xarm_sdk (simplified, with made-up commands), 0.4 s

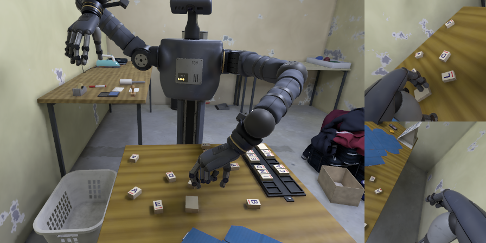R 478 -274 367, 0 0 -100, 100 0 0, 96, tips 15 -12 123, 21 106 124, 4 106 125, -13 107 122, -28 104 102. L 631 128 59, -1 0 -100, -13 99 0, 53, tips 14 -12 124, 23 -81 126, 6 -81 125, -10 -40 66, -22 -40 59. Base. Camera 1180 111 465, -92 -12 -38, -14 99 3
right.set_servo_cartesian([478.3, -273.5, 366.8, 180.0, 0.0, 90.0])
right.set_gripper_position(850)
right.move_thumb(15.0, -12.0, 123.1)
right.move_index(21.1, 105.6, 124.2)
right.move_middle(4.0, 106.3, 125.3)
right.move_ring(-12.5, 106.7, 121.6)
right.move_little(-28.1, 104.4, 102.2)
left.set_servo_cartesian([631.2, 128.1, 59.0, -179.9, -0.5, -172.6])
left.set_gripper_position(472)
left.move_thumb(14.5, -12.4, 123.9)
left.move_index(23.4, -80.7, 125.6)
left.move_middle(5.8, -80.7, 125.0)
left.move_ring(-10.2, -40.3, 66.2)
left.move_little(-21.6, -39.6, 58.8)
base.move(0.0, 0.0, 0.0)

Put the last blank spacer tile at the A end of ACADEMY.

right.set_servo_cartesian([478.0, -273.7, 366.6, 180.0, 0.0, 90.0])
left.set_servo_cartesian([665.7, 85.9, 43.5, -180.0, 0.1, -173.8])
left.set_gripper_position(473)
left.move_thumb(14.5, -12.2, 123.9)
left.move_index(23.4, -80.5, 125.6)
left.move_middle(5.8, -80.8, 124.9)
left.move_ring(-10.3, -40.2, 66.4)
left.move_little(-21.4, -39.6, 58.8)
